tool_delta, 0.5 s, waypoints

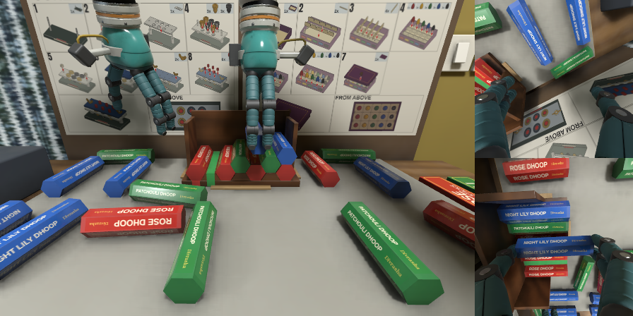R 34 82 366, 0 100 1, -1 1 -100, 110, tips 0 -63 146, 12 64 147, -12 64 148. L -190 63 415, -9 95 31, -86 -23 46, 120, tips 0 69 146, 12 -68 147, -12 -68 147. Base. Head 0 21. Camera 194, 0 35 94, 100 0 0

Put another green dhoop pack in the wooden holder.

R500500505500500500485t500511501i500491502m500491502 L504539521507510460499t500499500i500501500m500501500 B500500500 E500499
